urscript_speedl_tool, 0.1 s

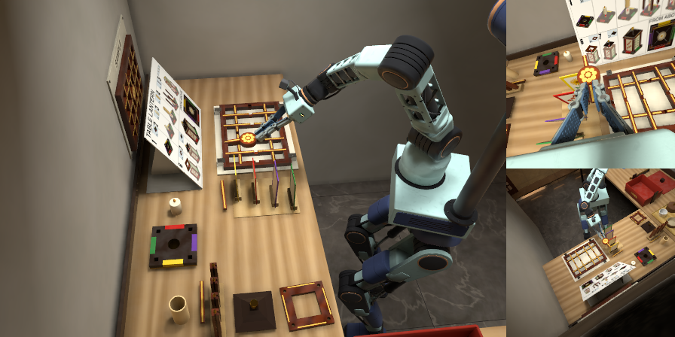R 26 963 1015, -72 68 -12, -15 1 99, 11. Base. Camera 1173, 0 74 67, 100 0 0

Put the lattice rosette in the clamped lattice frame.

speedl(in_tool([-0.099, 0.240, 0.014, -0.07, 0.07, 0.06]), a=5)
rq_move(255)
set_base([0.000, 0.000, 0.00])
